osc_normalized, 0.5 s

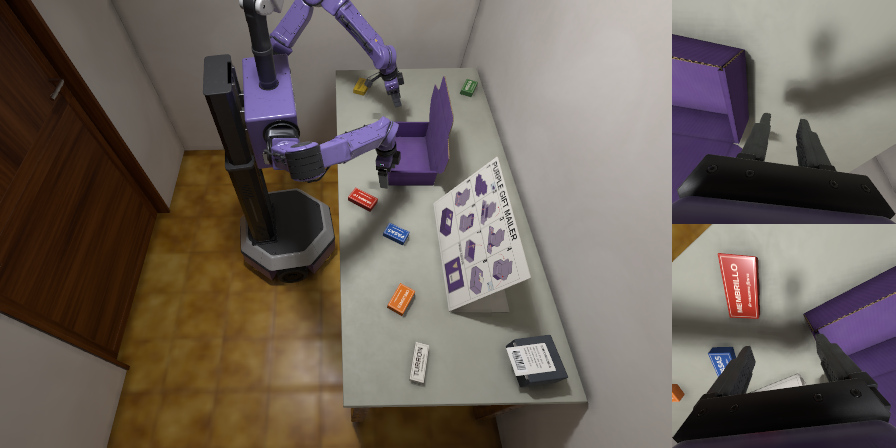R 423 -296 120, 14 -4 -99, 47 88 3, 85. L 552 85 121, 34 -6 -94, 17 99 0, 37. Base. Camera 113 -1143 1193, 7 53 -85, 99 -16 -1

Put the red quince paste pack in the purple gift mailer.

[-0.446, -0.153, -0.111, 0.065, 0.210, -0.374, -0.82, -0.023, 0.131, -0.013, 0.000, 0.000, 0.000, 0.20, 0.000, 0.000, 0.000]
